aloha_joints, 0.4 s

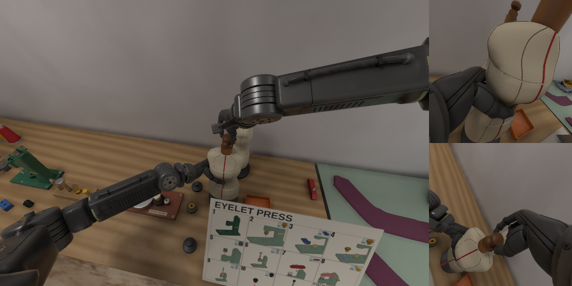R joints 120 26 -114 117 71 -55 76, 484 -1 367, 2 -1 -100, 91 41 2, 12, tips 4 21 105, 22 53 106, 5 38 59, -9 35 52, -18 34 46. L joints 33 41 -62 103 67 -19 52, 482 0 184, -15 -87 -47, -99 17 0, 58, tips 12 -7 105, 17 -81 107, 3 -74 106, -11 -76 103, -23 -76 91. Torso joints 808. Base. Camera 134 7 709, 69 5 -73, 8 -100 0
[0.580, 0.711, -1.074, 1.793, 1.165, -0.325, 0.909, 0.72, 0.012, -0.007, 0.105, 0.017, -0.081, 0.107, 0.003, -0.074, 0.106, -0.011, -0.076, 0.103, -0.023, -0.076, 0.091, 2.090, 0.460, -1.987, 2.040, 1.234, -0.966, 1.324, 0.15, 0.004, 0.021, 0.105, 0.022, 0.053, 0.106, 0.005, 0.038, 0.059, -0.009, 0.035, 0.052, -0.018, 0.034, 0.046, 0.808, 0.000, 0.000, 0.000]

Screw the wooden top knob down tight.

[0.579, 0.709, -1.071, 1.792, 1.159, -0.330, 0.915, 0.53, 0.014, -0.035, 0.100, 0.018, -0.077, 0.108, 0.003, -0.065, 0.105, -0.011, -0.072, 0.103, -0.023, -0.076, 0.091, 2.090, 0.460, -1.988, 2.040, 1.234, -0.966, 1.324, 0.00, 0.016, 0.032, 0.102, 0.015, 0.043, 0.102, 0.005, 0.038, 0.058, -0.009, 0.035, 0.051, -0.018, 0.034, 0.046, 0.808, 0.000, 0.000, 0.000]
